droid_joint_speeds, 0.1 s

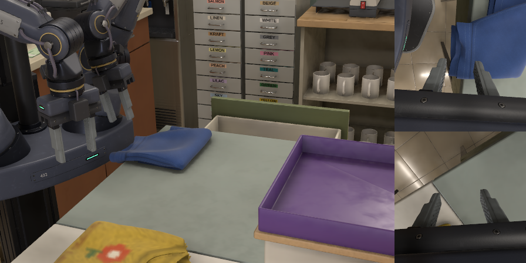R joints -13 23 9 100 -24 67 34, 432 -120 288, 0 0 -100, 1 100 0, 59. L joints 14 13 66 137 -45 61 16, 263 103 248, 21 10 -97, 88 41 24, 41. Torso joints 467. Base. Camera 1351 -613 760, -69 61 -40, 68 74 -4

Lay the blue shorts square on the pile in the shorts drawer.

[0.00, 0.00, 0.00, 0.00, 0.00, 0.00, 0.00, 0.46, 0.46, 0.06, -0.12, -0.26, 0.09, 0.01, -0.71, 0.59, 0.002, 0.000, 0.000, 0.00]
